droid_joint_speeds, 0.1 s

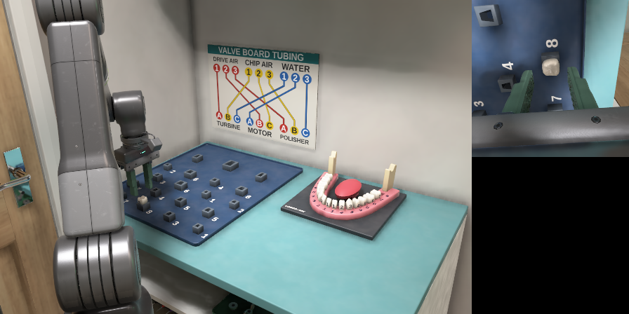R joints -49 36 90 0 53 141, 421 317 70, 0 0 -100, -100 3 0, 40. Torso joints 453. Base. Camera -256 -512 595, 73 55 -40, 59 -81 -4

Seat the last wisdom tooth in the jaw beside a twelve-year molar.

[-0.01, 0.06, 0.03, 0.00, -0.08, 0.01, 0.64, 0.000, 0.000, 0.000, 0.00]
